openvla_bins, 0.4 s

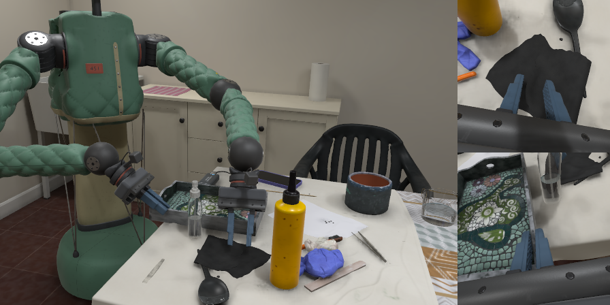R -172 146 1039, 78 63 0, -24 31 -92, 7. L 25 205 913, -8 96 -27, -100 -6 8, 31. Camera 514, 3 -95 -32

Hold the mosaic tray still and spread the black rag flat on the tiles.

128 128 128 128 128 128 10 127 138 131 128 128 128 72
